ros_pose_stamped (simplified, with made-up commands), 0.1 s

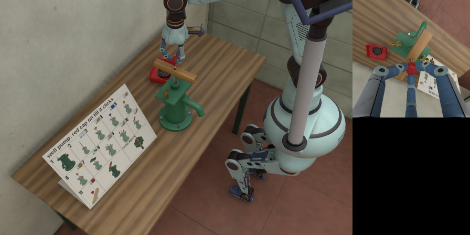R 396 248 1101, 0 -1 -100, 0 100 -1, 20, tips 0 -16 146, 15 9 146, -17 10 147. Base. Camera -79 982 1897, 32 -50 -80, -84 -54 0
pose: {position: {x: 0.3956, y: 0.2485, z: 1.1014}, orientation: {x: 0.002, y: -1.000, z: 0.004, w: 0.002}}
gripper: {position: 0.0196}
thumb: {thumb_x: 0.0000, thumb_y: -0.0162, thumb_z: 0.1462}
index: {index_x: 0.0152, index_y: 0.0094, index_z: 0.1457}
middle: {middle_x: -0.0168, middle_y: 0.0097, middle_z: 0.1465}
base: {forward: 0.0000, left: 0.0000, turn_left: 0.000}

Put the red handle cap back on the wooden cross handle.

pose: {position: {x: 0.3956, y: 0.2485, z: 1.0974}, orientation: {x: 0.003, y: -1.000, z: 0.004, w: 0.002}}
gripper: {position: 0.0046}
thumb: {thumb_x: 0.0000, thumb_y: -0.0041, thumb_z: 0.1403}
index: {index_x: 0.0019, index_y: 0.0025, index_z: 0.1387}
middle: {middle_x: -0.0009, middle_y: -0.0005, middle_z: 0.1375}
